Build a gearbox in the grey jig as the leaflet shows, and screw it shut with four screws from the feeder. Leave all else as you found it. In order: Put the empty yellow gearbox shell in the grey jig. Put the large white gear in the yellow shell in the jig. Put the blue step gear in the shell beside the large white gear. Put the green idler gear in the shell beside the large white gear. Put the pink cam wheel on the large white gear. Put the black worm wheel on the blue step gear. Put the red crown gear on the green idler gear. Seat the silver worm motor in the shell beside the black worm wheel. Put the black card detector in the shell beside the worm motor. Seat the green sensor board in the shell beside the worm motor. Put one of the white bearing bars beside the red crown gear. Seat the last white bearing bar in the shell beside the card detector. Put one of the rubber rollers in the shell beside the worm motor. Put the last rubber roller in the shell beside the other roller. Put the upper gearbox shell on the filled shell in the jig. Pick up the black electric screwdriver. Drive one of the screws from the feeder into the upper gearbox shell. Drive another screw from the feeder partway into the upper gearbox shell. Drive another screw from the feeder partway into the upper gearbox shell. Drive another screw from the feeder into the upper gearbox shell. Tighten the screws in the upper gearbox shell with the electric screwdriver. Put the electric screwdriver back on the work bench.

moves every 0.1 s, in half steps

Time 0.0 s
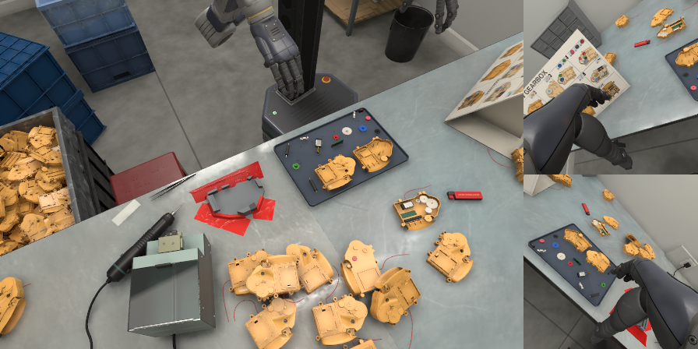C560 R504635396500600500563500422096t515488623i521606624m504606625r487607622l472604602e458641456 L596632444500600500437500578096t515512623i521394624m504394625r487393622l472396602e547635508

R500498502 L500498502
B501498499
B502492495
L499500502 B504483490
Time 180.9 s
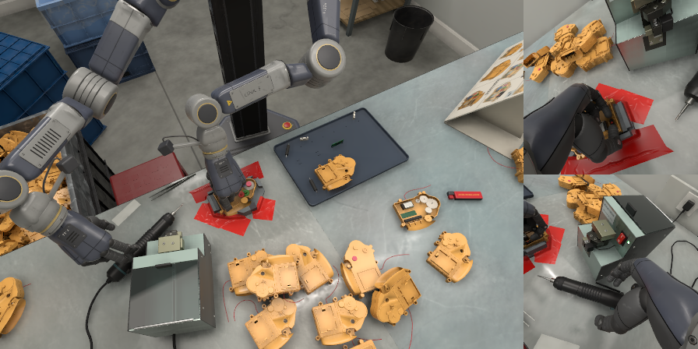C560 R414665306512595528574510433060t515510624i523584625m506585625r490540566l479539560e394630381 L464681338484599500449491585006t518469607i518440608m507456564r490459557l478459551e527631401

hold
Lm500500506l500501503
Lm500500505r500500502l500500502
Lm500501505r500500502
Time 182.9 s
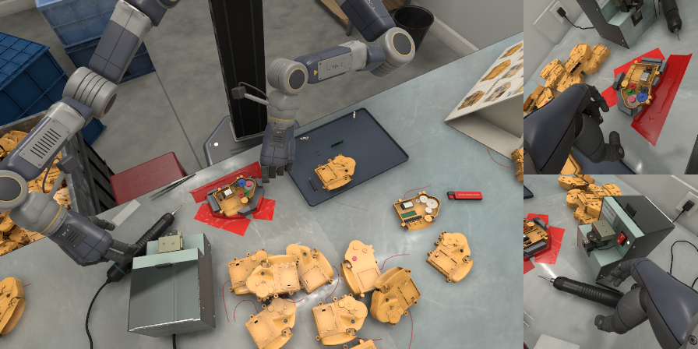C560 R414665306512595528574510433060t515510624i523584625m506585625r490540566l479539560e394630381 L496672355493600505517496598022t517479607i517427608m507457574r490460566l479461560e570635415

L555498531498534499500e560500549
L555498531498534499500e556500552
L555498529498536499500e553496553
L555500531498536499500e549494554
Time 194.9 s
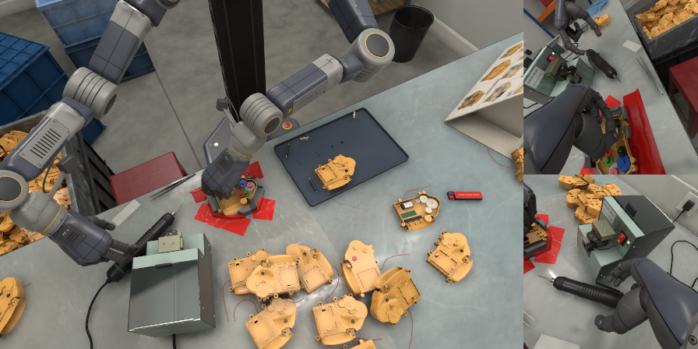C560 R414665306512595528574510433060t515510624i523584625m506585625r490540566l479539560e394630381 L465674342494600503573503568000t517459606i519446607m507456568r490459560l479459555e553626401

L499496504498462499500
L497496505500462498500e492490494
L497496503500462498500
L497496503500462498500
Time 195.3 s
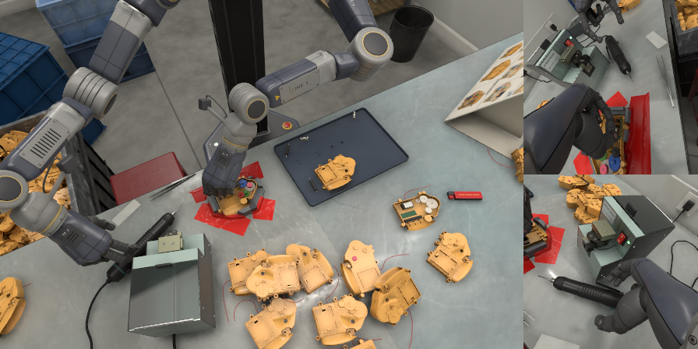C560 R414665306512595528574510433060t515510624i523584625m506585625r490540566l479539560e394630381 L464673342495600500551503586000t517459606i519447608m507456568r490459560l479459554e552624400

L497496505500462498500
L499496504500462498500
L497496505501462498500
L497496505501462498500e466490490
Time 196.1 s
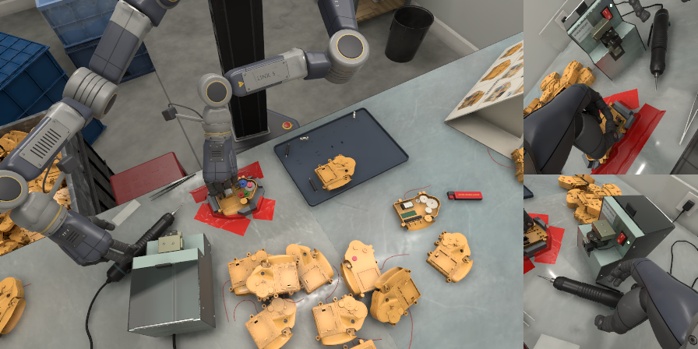C560 R414665306512595528574510433060t515510624i523584625m506585625r490540566l479539560e394630381 L463672343498600499494501600000t517459606i519447608m507456568r490459560l479459554e538623398

L497496503500464498500
L499496504500464498500
L499496504501464498500e456486497
L499496502501468498500
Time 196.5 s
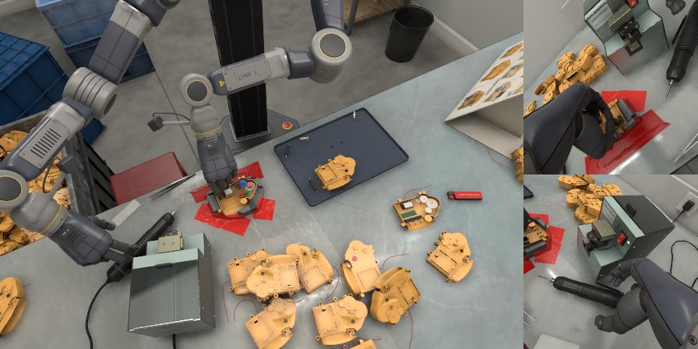C560 R414665306512595528574510433060t515510624i523584625m506585625r490540566l479539560e394630381 L462672343500600499467500594000t517459606i519447608m507456568r490459560l479459554e529622397

L499496502500476500500
L499498504500484500500
hold
L500498502500498500500
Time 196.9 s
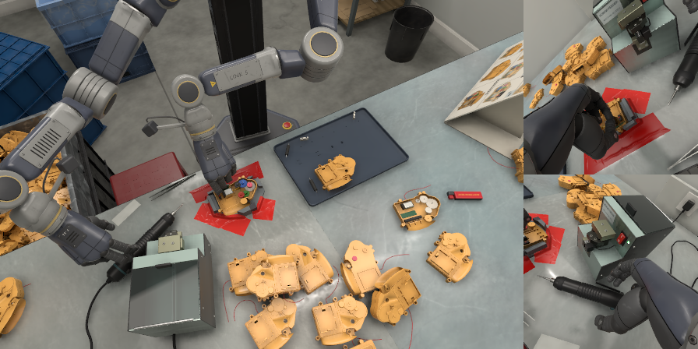C560 R414665306512595528574510433060t515510624i523584625m506585625r490540566l479539560e394630381 L462672343500600500457500590000t517459606i519447608m507456568r490459560l479459554e524621397

hold
hold
L503500503497500503500
L503504503493500506500t500501500i500500499m500501501r500500501l500501501
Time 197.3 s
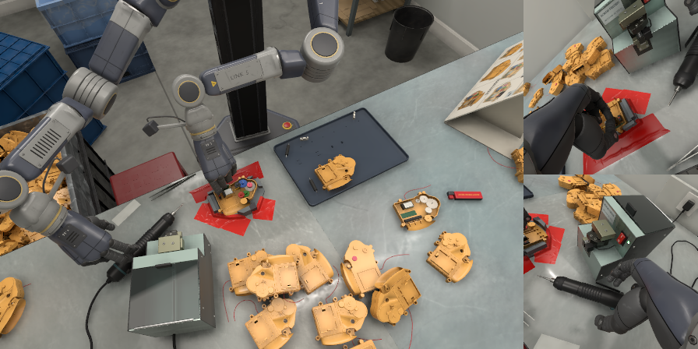C560 R414665306512595528574510433060t515510624i523584625m506585625r490540566l479539560e394630381 L462672343498600498457501590000t517459606i519447608m507456568r490459560l479459554e525621397

L505510503488498511500t500505500i499496500m500501503r500501503l501502503
L505514505482498517500t500508501i499493500m499500505r500501505l500502503
L506516507480498518500i499493501m499500505r500501505l501501503
L506514507482500517500m500500502r500500502l500500502
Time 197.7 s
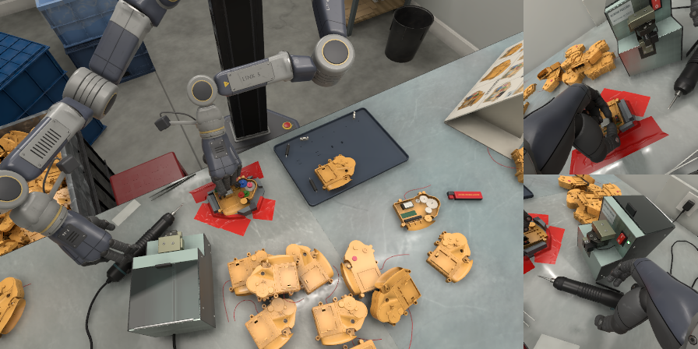C560 R414665306512595528574510433060t515510624i523584625m506585625r490540566l479539560e394630381 L462675343487598485455507589003t517466606i518440608m506456573r490460565l479462558e531627399

L503510505487500514500m500500502r500500501
L503506503492500508500m500500501
L500502502495500503500l500500501
Lt500496500i500505500
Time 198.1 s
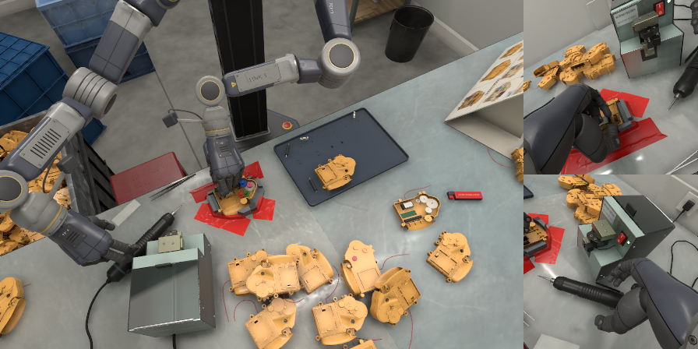C560 R414665306512595528574510433060t515510624i523584625m506585625r490540566l479539560e394630381 L462676343481596480455510589004t517467607i518439608m506457574r490460566l479461559e535630400

L500504502t500495500i501505500
L500508500i501506500
L500510500i501506500
L500510500i500505500
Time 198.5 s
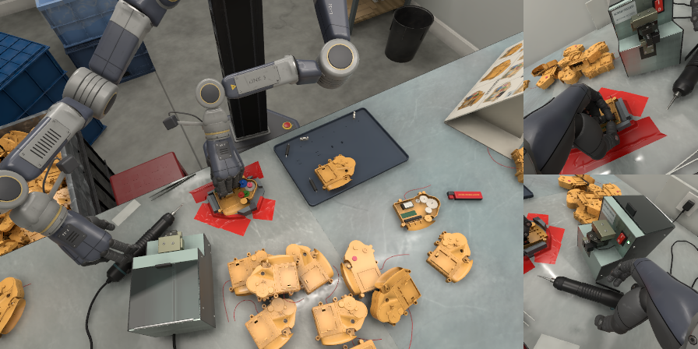C560 R414665306512595528574510433060t515510624i523584625m506585625r490540566l479539560e394630381 L462678343481596480455510589000t517462607i519446609m506457574r490460566l479461560e535631401

L500510500t500499500i500504500
L498510500t500497500i500502499
Lt500500499
L500504502t501498498i501505497m500500498r500500499l500499499
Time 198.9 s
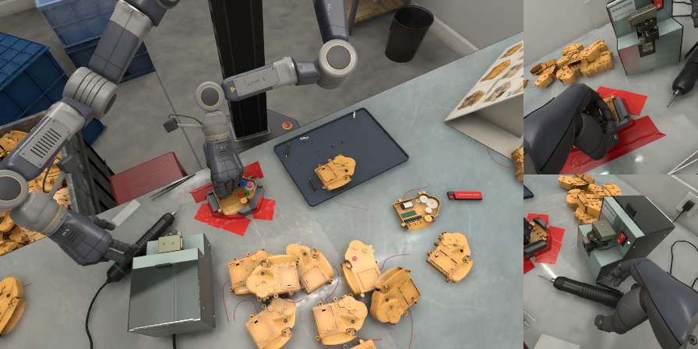C560 R414665306512595528574510433060t515510624i523584625m506585625r490540566l479539560e394630381 L462680342481596479455510589000t517462606i519447608m506457574r490460566l479461560e534632401

Lt501496497i502507496m500500497r500500497l501500497
Lm500500497
Lt500495498m500500497r500500497l501499497
Lm500500497r500500497l501499497
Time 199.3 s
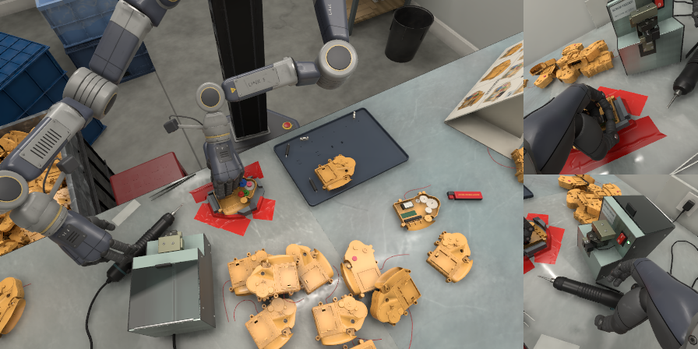C560 R414665306512595528574510433060t515510624i523584625m506585625r490540566l479539560e394630381 L462680342482596480454510588000t518461605i521448608m506457570r490460562l479461556e534632401

L499498504m500500497
L499492504m500500497r500500497l500500498e499490494
L499486502m500500497r500500497l500500498
L500488502502500493500i500507496m500500497l500500498
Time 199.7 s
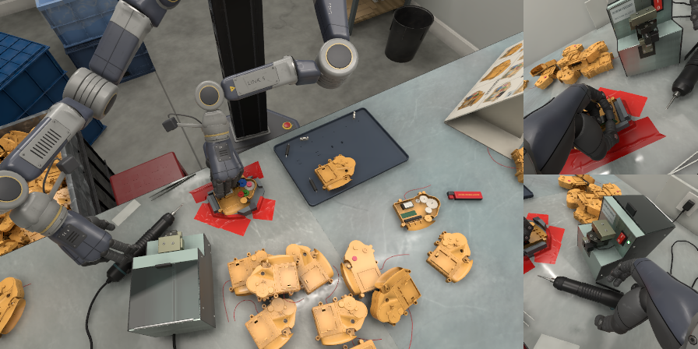C560 R414665306512595528574510433060t515510624i523584625m506585625r490540566l479539560e394630381 L462679342482596480455510589000t518460605i521449608m506456567r491460559l479460553e534630400

L502494501505500488500
L502496500508500483500t501495498m500500497r499499498l500499499
L502496500508500482500
L502498500510500481500
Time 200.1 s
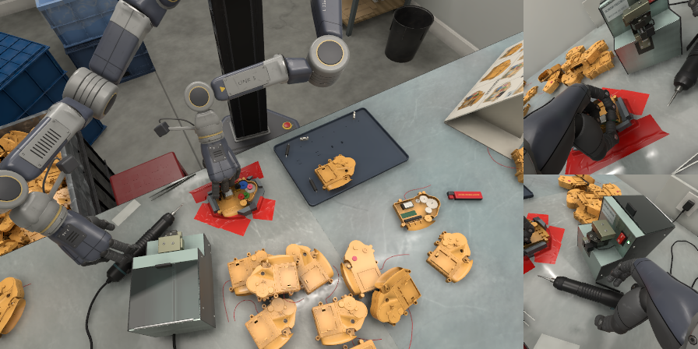C560 R414665306512595528574510433060t515510624i523584625m506585625r490540566l479539560e394630381 L462679342495599486456510589000t517461606i523450608m506456564r490459557l479459552e529627399

L504500499510500481500t502494497i497506496m500499499r500498499l500499499
L502498501506500484500
L502498501505500488500
hold
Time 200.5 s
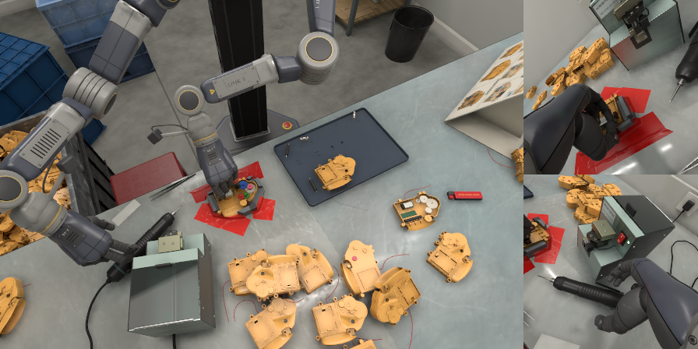C560 R414665306512595528574510433060t515510624i523584625m506585625r490540566l479539560e394630381 L463679342506599492457510590000t518462606i519449608m506456563r490458556l478458551e523625399

hold
hold
hold
L500500502497498497500
L500500502496496493500
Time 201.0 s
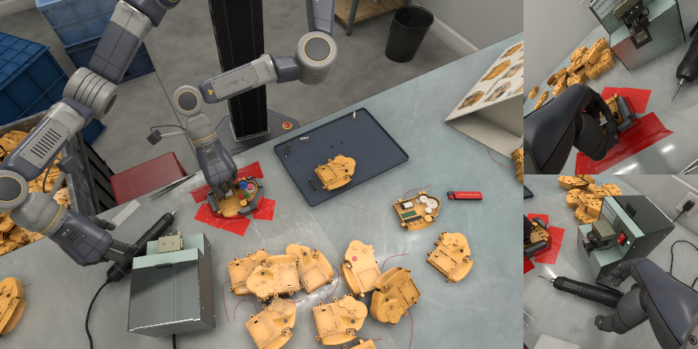C560 R414665306512595528574510433060t515510624i523584625m506585625r490540566l479539560e394630381 L463679342508599490456512589000t518462606i519449608m506456563r490458556l478458551e522625399

L500498500496494491500
L500498500496492491500
L502498500496494491500
L502498500496496493500
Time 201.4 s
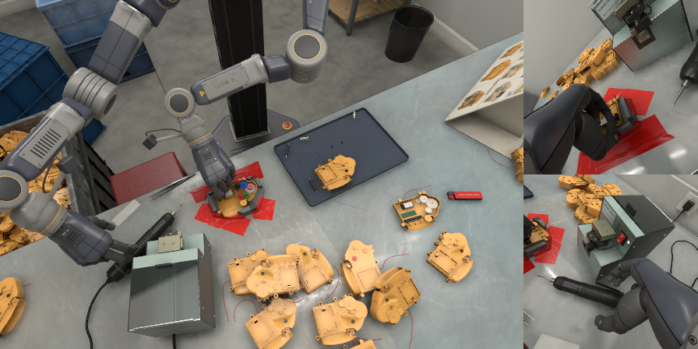C560 R414665306512595528574510433060t515510624i523584625m506585625r490540566l479539560e394630381 L464679341515598488453518587000t518462606i519449608m506456563r490458556l478458551e517624399

L500498502
hold
hold
L502500501501500504500
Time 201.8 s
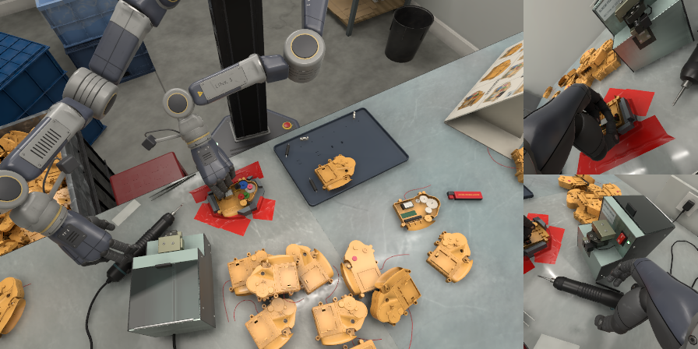C560 R414665306512595528574510433060t515510624i523584625m506585625r490540566l479539560e394630381 L463679341515598488453518586000t518462606i519449608m506456563r490458556l478458551e516624400

L502500501502500508500
L503502503504500507500
L503502503504500507500
hold
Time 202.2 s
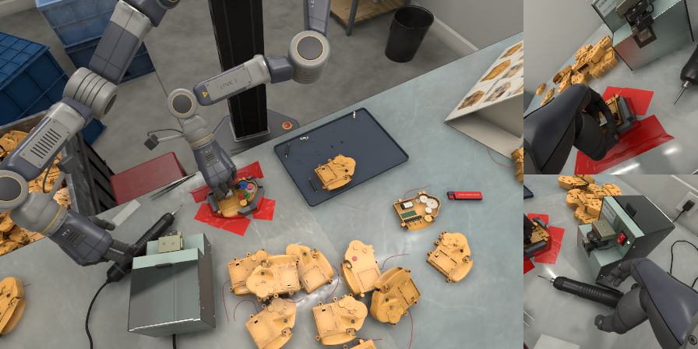C560 R414665306512595528574510433060t515510624i523584625m506585625r490540566l479539560e394630381 L464679341510599490452513587000t518462606i519449608m506456563r490458556l478458551e518624399

hold
hold
L500500502
L500504502
hold
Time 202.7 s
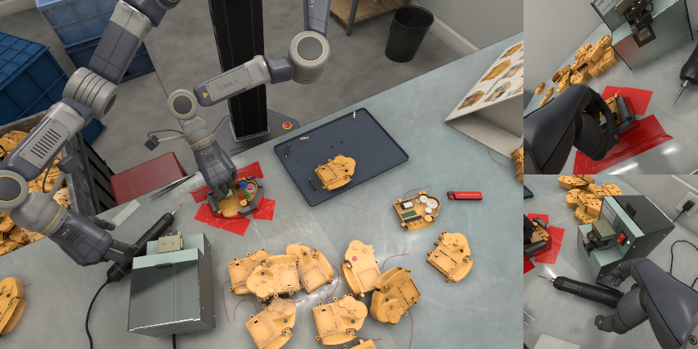C560 R414665306512595528574510433060t515510624i523584625m506585625r490540566l479539560e394630381 L463680341510599490452513587000t518462606i519449608m506456563r490458556l478458551e518625399

L502504501
hold
hold
hold
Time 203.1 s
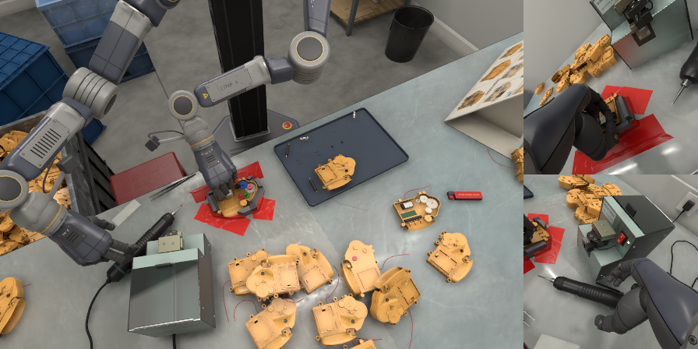C560 R414665306512595528574510433060t515510624i523584625m506585625r490540566l479539560e394630381 L464680341510599490452513587000t518462606i519449608m506456563r490458556l478458551e518625400

Lt501497499i501503498
Lt500499500i500501500
Lt500502500i500499500
Lt500503500i499497500
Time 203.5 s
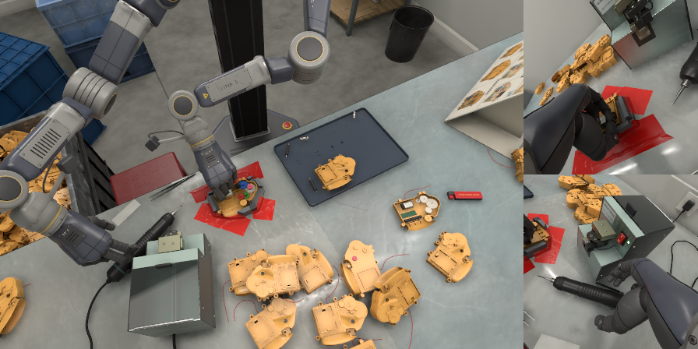C560 R414665306512595528574510433060t515510624i523584625m506585625r490540566l479539560e394630381 L464680341510599490452513587000t517462606i519448609m506456563r490458556l478458551e518625400

Lt500505501i499496500
Lt500507502i499491500m500500502r500501502l500501501
Lt500508502m500503504r500503503l501503503
Lt500507501i499494499m500501507r500502506l500502505
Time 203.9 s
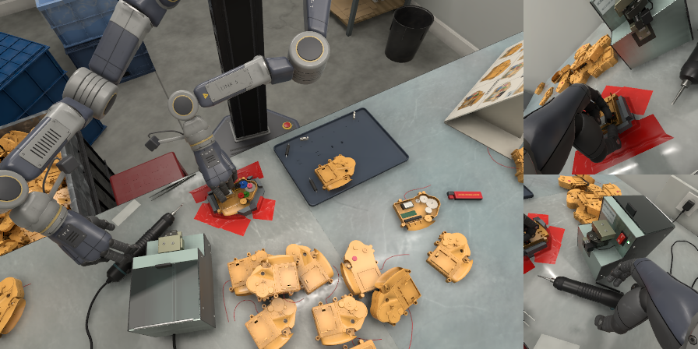C560 R414665306512595528574510433060t515510624i523584625m506585625r490540566l479539560e394630381 L464680341510599490452513587006t517469607i518440608m506457566r490460558l479460553e518625400

Lt500505500i499496500m500500506r500501504
Li500499500m500499506r500500503l500500503
L501496504t500496500i500505500m500499505r500500505l501500504
L501488504m500500504e499488496
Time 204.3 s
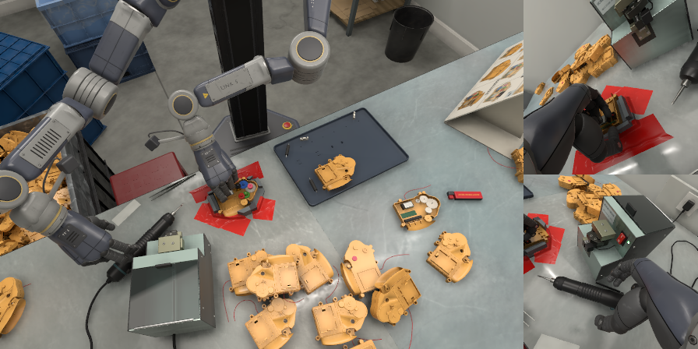C560 R414665306512595528574510433060t515510624i523584625m506585625r490540566l479539560e394630381 L463680341510599490452513587007t517470607i518440608m506457573r490460564l479461558e518625399

L500478502i501505500
L502474501t500496499i501505500
L503478503i501505500
Lt500497500i500505500
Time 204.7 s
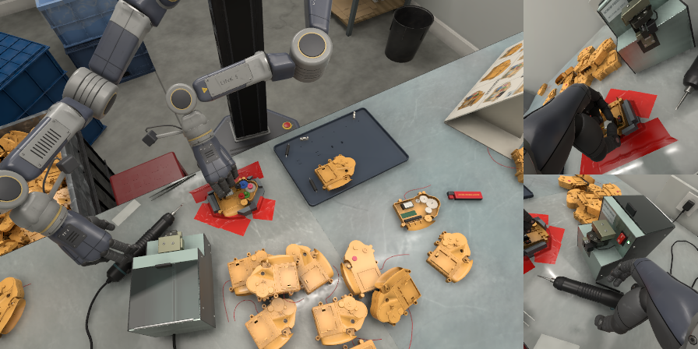C560 R414665306512595528574510433060t515510624i523584625m506585625r490540566l479539560e394630381 L464675341510599490452513587000t517465606i519446608m506457574r490460566l479461559e519622398

Lt500497500
Lt500497500
Lt500496500
L500494502t500496500
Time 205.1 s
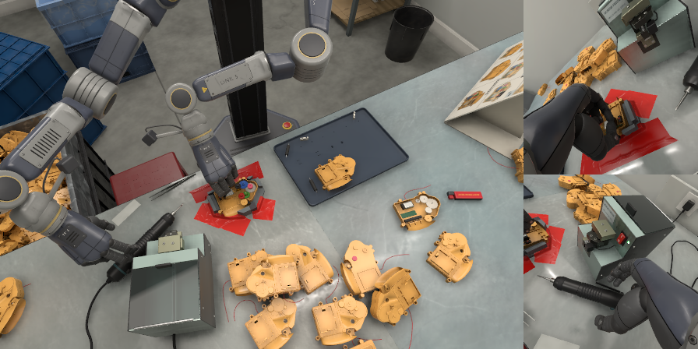C560 R414665306512595528574510433060t515510624i523584625m506585625r490540566l479539560e394630381 L464675341510599490452513587000t517462607i519448608m506457574r490460566l479461559e519622398

L500486502t500496500
L508476508t500500499i500502499
L523468517502504501500t501498498i501504498m500500499r500500499l500500499
L545472530502508501500t501499498i501502498
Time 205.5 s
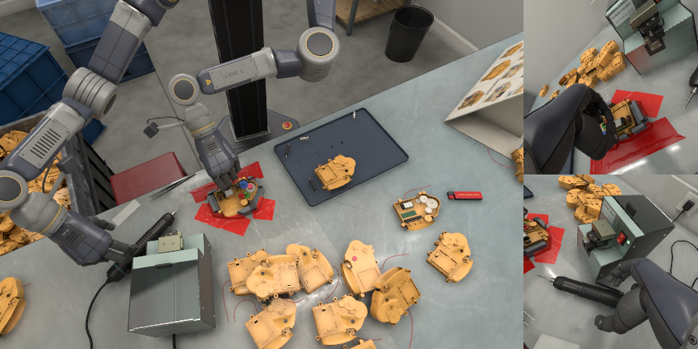C560 R414665306512595528574510433060t515510624i523584625m506585625r490540566l479539560e394630381 L467670343509599491454512588000t518461606i519449608m506457574r490460566l479461559e523621397

L572486548502514501500t500505500i499494499e597512498
L587498558503516503500t499511502i498485500m500500501r500500501l500500501e614518508
L590502562505518503500t499512501i497484500e616518520
L590504562504518501500t500510501e613518531
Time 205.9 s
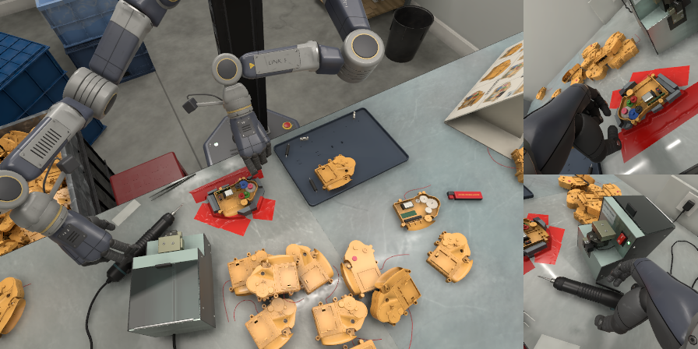C560 R414665306512595528574510433060t515510624i523584625m506585625r490540566l479539560e394630381 L485669356506599492465510593011t517471607i517434608m506457574r490460566l479461560e547625399

L590504562504518501500i499495500e612516542
L590504562505518503500t500503499e608512553
L592504561505518503500t500501499e609506565
L592504561504518501500e608498576
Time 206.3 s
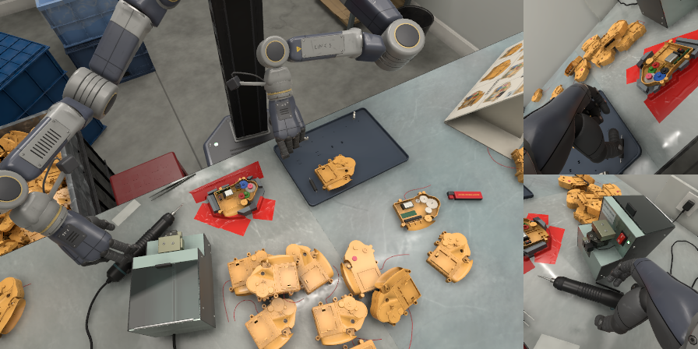C560 R414665306512595528574510433060t515510624i523584625m506585625r490540566l479539560e394630381 L505670369503600494478507597016t517475606i517432608m506457574r490460566l479461560e572627411

L590504562506518500500e603492587
L590504562506516500500e598486601
L589504560504516501500e594476617
L591504559504518501500e585462631
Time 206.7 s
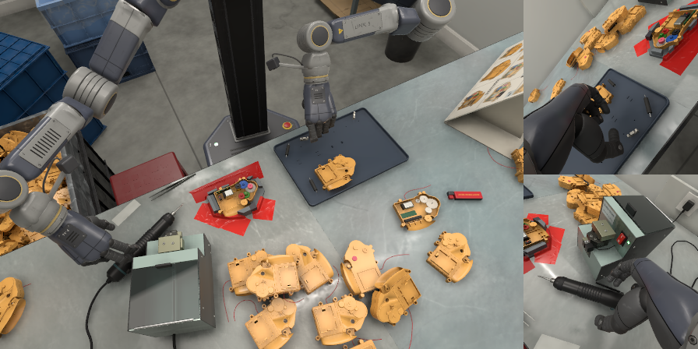C560 R414665306512595528574510433060t515510624i523584625m506585625r490540566l479539560e394630381 L525671383502600496492504600016t517475606i517432608m506457574r490460566l479461560e594624434

L592504561507518502500e572450645
L590504562507516502500e555440653
L590504562504516501500e535426654
L587506558504514501500e516418643
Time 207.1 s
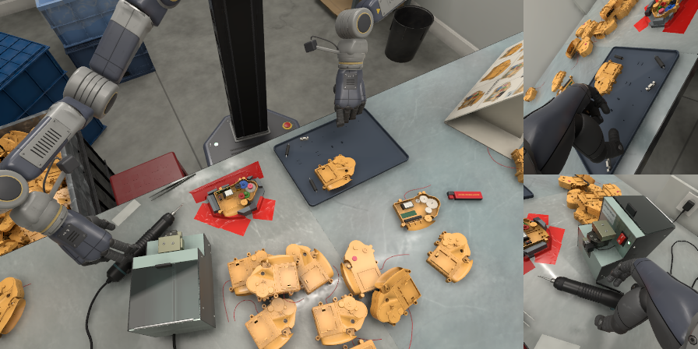C560 R414665306512595528574510433060t515510624i523584625m506585625r490540566l479539560e394630381 L545672396501600500505500600016t517475606i517432608m506457574r490460566l479461560e607611468

L580512554502512501500e497416620
L565516543502510501500e489436585
L542516528e491460548
L524512514
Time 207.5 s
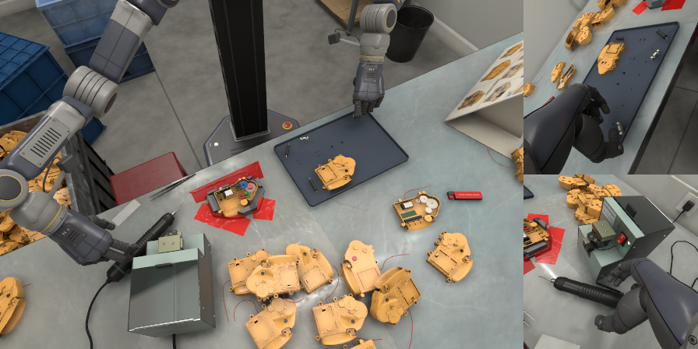C560 R414664306512595528574510433060t515510624i523584625m506585625r490540566l479539560e394629381 L557676405500600502511498599016t517475606i517432608m506457574r490460566l479461560e605597488

L510506506
hold
hold
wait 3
L498500500
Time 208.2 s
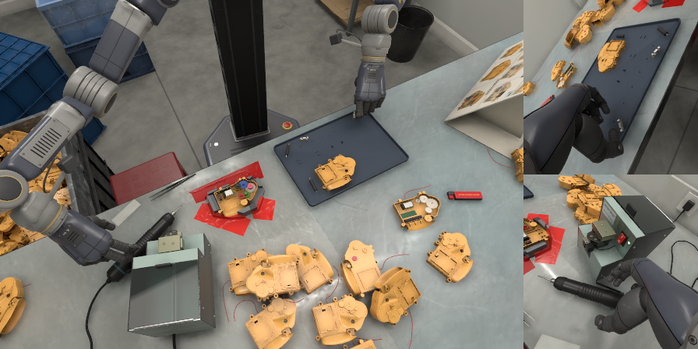C560 R414665306512595528574510433060t515510624i523584625m506585625r490540566l479539560e394629381 L558676405500600502511498599016t517475606i517432608m506457574r490460566l479461560e605596489

hold
hold
hold
L499508504
L499518504
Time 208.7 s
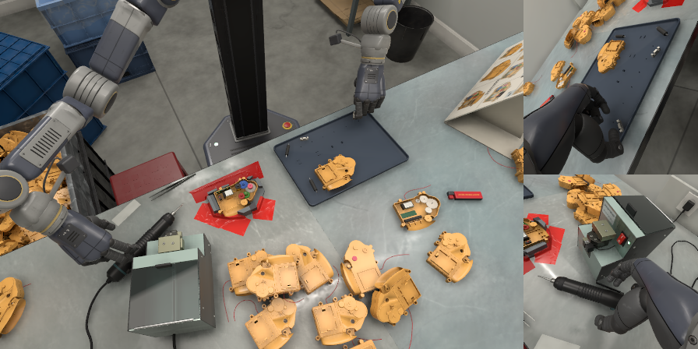C560 R414665306512595528574510433060t515510624i523584625m506585625r490540566l479539560e394629381 L557677405500600502511498599016t517475606i517432608m506457574r490460566l479461560e605597489

L501524504
L501524504
L500518502500502500500
L499512502
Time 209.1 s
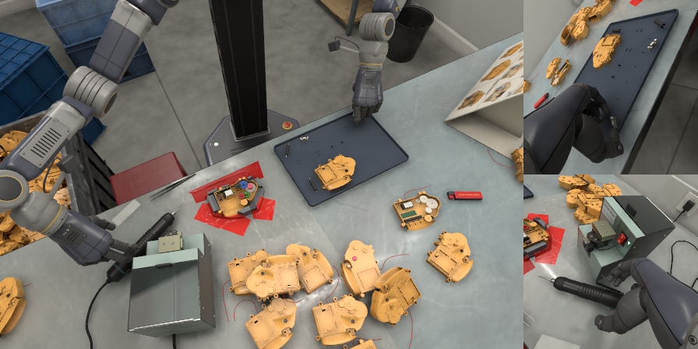C560 R414665306512595528574510433060t515510624i523584625m506585625r490540566l479539560e394629381 L558682405500600502511498599016t517475606i517432608m506457574r490460566l479461560e605602490

L498506500
L500502502
hold
Lt500496500i500504500
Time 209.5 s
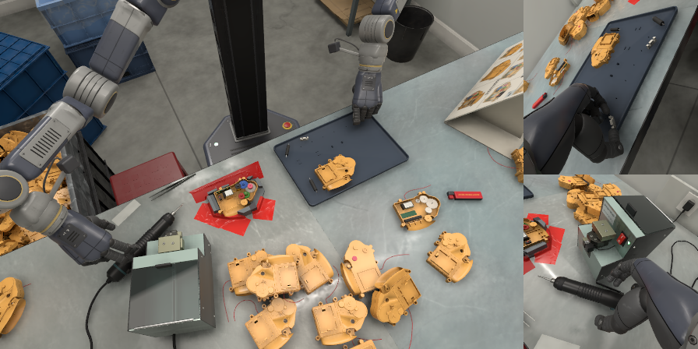C560 R414665306512595528574510433060t515510624i523584625m506585625r490540566l479539560e394629381 L558683405500600502512498599016t517475606i517432608m506457574r490460566l479461560e605603490

Lt500495500i500505500
Li501505500
Li501505500
Li501505500
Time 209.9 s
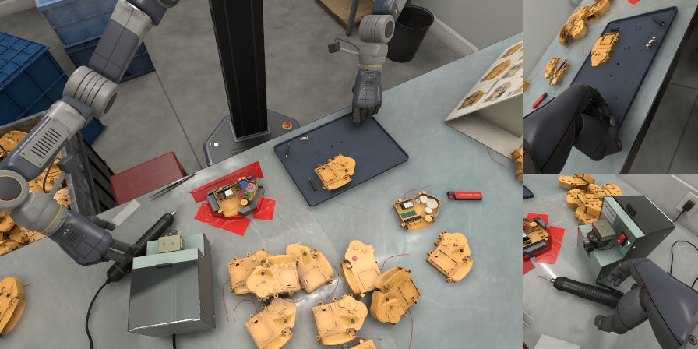C560 R414665306512595528574510433060t515510624i523584625m506585625r490540566l479539560e394629381 L558683405500600502512498599009t517470606i518436608m506457574r490460566l479461560e605603490

Lt500502499i500501499
Lt500499499i500503498m500500498r500500498l500500498
Lt500496498i500504497m500500497r500500497l501500497
Lm500500497
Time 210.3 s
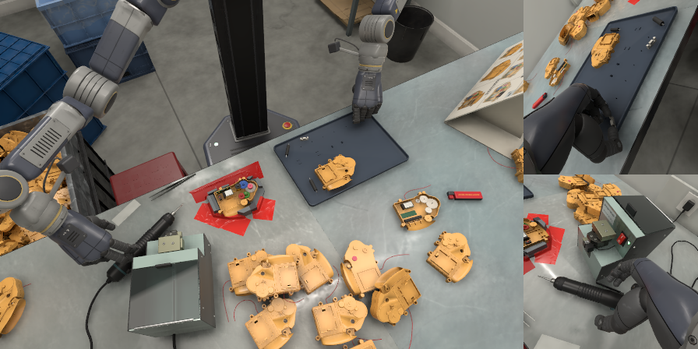C560 R414665306512595528574510433060t515510624i523584625m506585625r490540566l479539560e394629381 L558683405500600502512498599009t517471606i518438607m506457573r490460565l479461558e605603490

Lt500495498i501506498m500500497r500500497l501499497
Lm500500497r500500497
Lm500500497l500500498
Lm500500497r500500497l500500498
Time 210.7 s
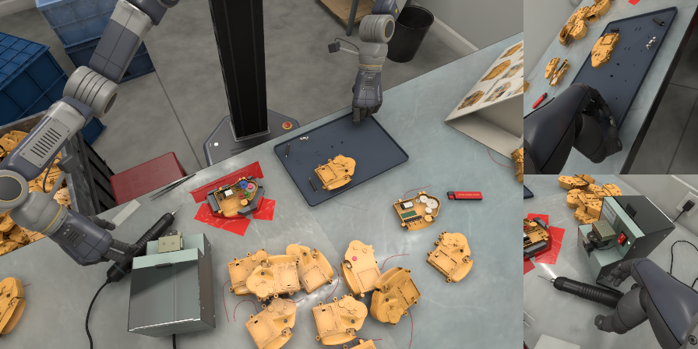C560 R414665306512595528574510433060t515510624i523584625m506585625r490540566l479539560e394629381 L557683405500600502512498599009t517471607i518437608m507457569r490460561l479460555e605603490

hold
L500492500m500500497r500500497l500499498
L498484500
L496470499m500500497r500499498l500499498
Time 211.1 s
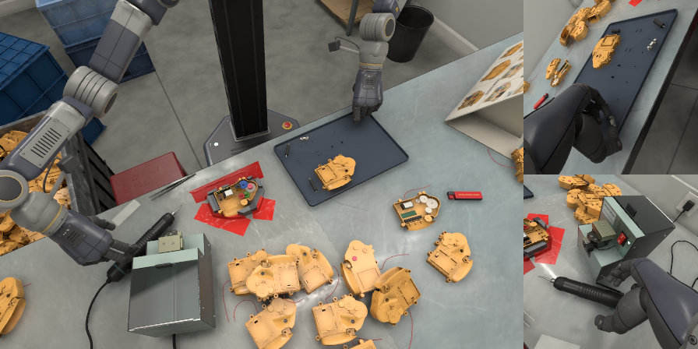C560 R414665306512595528574510433060t515510624i523584625m506585625r490540566l479539560e394629381 L557681405500600502512498599009t517470607i518437608m507457566r491460558l479459553e605601489

L490458492500496500500
L469462475499492504500
L446474456500488506500i501507497m500499499r499499499l500499499e513542422
L429488442502486508500
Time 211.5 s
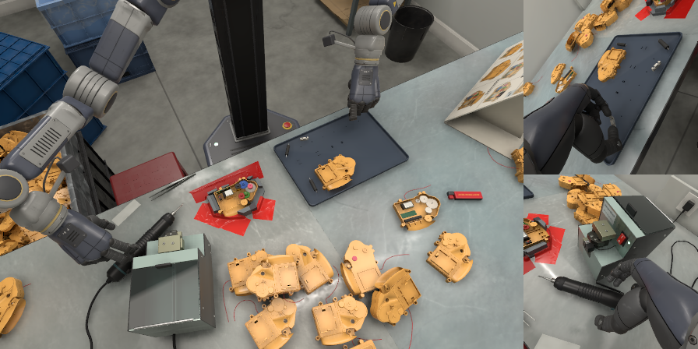C560 R414665306512595528574510433060t515510624i523584625m506585625r490540566l479539560e394630381 L550674399497600502506498600009t517470607i518437608m507456564r490459557l478459552e607603480

L421496433500484508500
L419500434500482508500m500499499r500498499
L418502436500482508500e465564371
L418502436498482509500e454550377
